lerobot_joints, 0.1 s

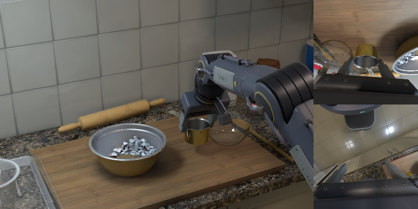R joints -44 44 7 36 -20 114 43, 441 65 319, 0 0 -100, 0 100 0, 110. L joints 11 41 -3 56 -20 49 3, 693 404 102, 49 10 -86, -21 98 0, 68. Torso joints 375. Camera -492 631 709, 90 -9 -42, -11 -99 -2
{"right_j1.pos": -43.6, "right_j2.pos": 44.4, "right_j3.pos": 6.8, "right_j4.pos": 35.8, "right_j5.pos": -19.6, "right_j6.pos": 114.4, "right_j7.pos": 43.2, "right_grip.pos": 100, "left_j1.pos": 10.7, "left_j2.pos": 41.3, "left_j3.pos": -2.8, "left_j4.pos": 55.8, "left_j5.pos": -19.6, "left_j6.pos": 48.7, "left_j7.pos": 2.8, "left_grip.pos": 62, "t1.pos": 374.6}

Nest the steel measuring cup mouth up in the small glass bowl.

{"right_j1.pos": -43.6, "right_j2.pos": 44.4, "right_j3.pos": 6.8, "right_j4.pos": 35.7, "right_j5.pos": -19.5, "right_j6.pos": 114.4, "right_j7.pos": 43.2, "right_grip.pos": 100, "left_j1.pos": 5.6, "left_j2.pos": 42.7, "left_j3.pos": -3.7, "left_j4.pos": 49.8, "left_j5.pos": -20.6, "left_j6.pos": 54.6, "left_j7.pos": 6.1, "left_grip.pos": 56, "t1.pos": 374.5}
